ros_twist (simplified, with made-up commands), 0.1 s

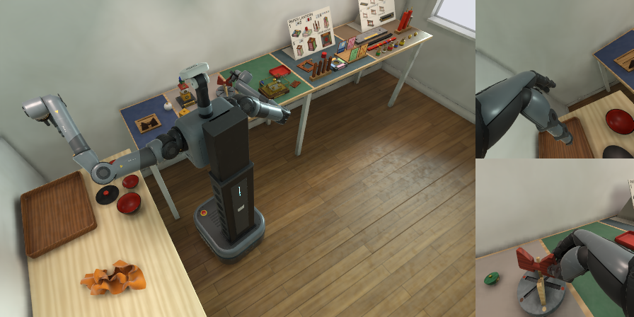R 521 -479 118, 57 34 -75, 60 -79 10, 6, tips 17 36 123, 25 58 125, 6 57 125, -13 42 57. L 432 568 417, 0 0 -100, -100 0 0, 96, tips 17 13 122, 29 -106 123, 6 -107 125, -18 -107 121. Base. Camera -844 461 1300, 52 -36 -78, -62 -78 -5

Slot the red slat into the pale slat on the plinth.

right_twist: {linear: {x: 0.001, y: -0.002, z: -0.061}, angular: {x: 0.00, y: 0.00, z: 0.00}}
right_gripper: {position: 0.000}
right_thumb: {thumb_x: 0.000, thumb_y: 0.000, thumb_z: 0.000}
right_index: {index_x: 0.000, index_y: 0.000, index_z: 0.000}
right_middle: {middle_x: 0.000, middle_y: 0.000, middle_z: 0.000}
right_ring: {ring_x: 0.000, ring_y: 0.000, ring_z: 0.000}
left_twist: {linear: {x: 0.000, y: 0.000, z: 0.000}, angular: {x: 0.00, y: 0.00, z: 0.00}}
left_gripper: {position: 0.096}
left_thumb: {thumb_x: 0.000, thumb_y: 0.000, thumb_z: 0.000}
left_index: {index_x: 0.000, index_y: 0.000, index_z: 0.000}
left_middle: {middle_x: 0.000, middle_y: 0.000, middle_z: 0.000}
left_ring: {ring_x: 0.000, ring_y: 0.000, ring_z: 0.000}
cmd_vel: {linear: {x: 0.000, y: 0.000}, angular: {z: 0.00}}
